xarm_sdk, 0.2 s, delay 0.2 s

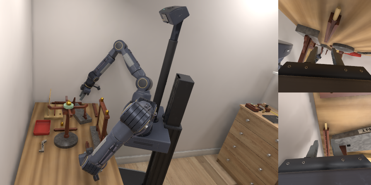R 541 -309 73, 38 -4 -92, -35 92 -19, 38. L 304 307 72, 21 -85 -48, 91 35 -23, 41. Base. Camera 169 1124 817, -6 -92 -39, -98 -2 20
right.set_servo_cartesian([541.4, -309.0, 73.0, -168.4, 19.7, -155.1])
right.set_gripper_position(294)
left.set_servo_cartesian([303.9, 307.2, 71.7, -154.3, 57.8, 133.5])
left.set_gripper_position(314)
base.move(0.0, 0.0, 0.0)

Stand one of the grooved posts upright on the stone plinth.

right.set_servo_cartesian([544.2, -308.2, 60.0, -168.4, 19.7, -155.1])
left.set_servo_cartesian([303.9, 307.1, 71.8, -154.3, 57.8, 133.5])
base.move(-0.1, 0.0, 0.0)
